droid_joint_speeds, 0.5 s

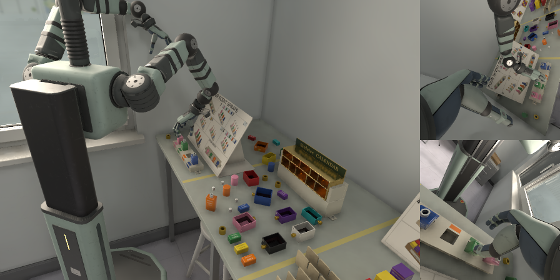R joints 118 5 -19 96 -53 -41 -110, 407 -206 121, 0 0 -100, -54 84 0, 49, tips 13 9 105, 20 70 106, 6 70 106, -8 34 55. L joints 153 -6 18 74 -42 -48 -15, 491 -58 475, -1 0 -100, -30 95 0, 81, tips 13 10 103, 18 -89 104, 3 -89 105, -11 -90 102. Torso joints 812. Base. Camera -671 -727 708, 84 30 -46, 35 -94 2

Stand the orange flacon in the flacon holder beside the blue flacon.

[0.13, 0.21, -0.56, 0.64, -0.01, 0.25, -0.56, 0.39, 0.000, 0.000, 0.000, 0.000, 0.000, 0.000, 0.000, 0.000, 0.000, 0.000, 0.000, 0.000, 0.00, 0.00, 0.00, 0.00, 0.00, 0.00, 0.00, 0.00, 0.000, 0.000, 0.000, 0.000, 0.000, 0.000, 0.000, 0.000, 0.000, 0.000, 0.000, 0.000, 0.000, 0.000, 0.000, 0.000]
